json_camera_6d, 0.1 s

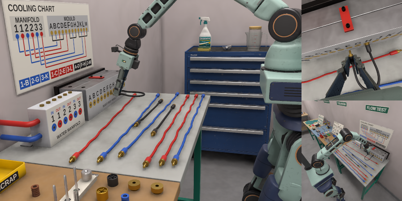R -149 -45 1325, -33 87 36, 27 -28 92, 16. Base. Camera 398, -3 -96 -28
{"arm": {"position": [-0.149, -0.045, 1.325], "rotation": [-0.903, -0.403, 0.148, 0.274, -0.277, 0.921], "gripper": 0.016}, "base": [0.000, 0.000, 0.000]}

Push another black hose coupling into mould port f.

{"arm": {"position": [-0.152, -0.040, 1.328], "rotation": [-0.898, -0.410, 0.158, 0.289, -0.281, 0.915], "gripper": 0.000}, "base": [0.000, 0.000, 0.000]}
